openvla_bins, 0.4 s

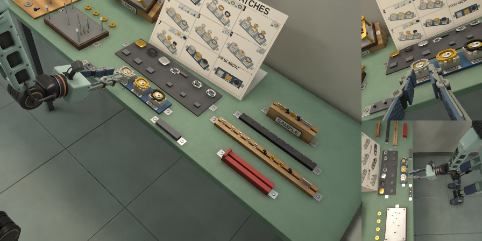R -216 -141 1018, 59 -25 77, 69 65 -32, 28. Base. Camera 1616, 11 -62 -78

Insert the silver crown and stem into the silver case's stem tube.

139 124 121 76 69 163 52 128 128 128
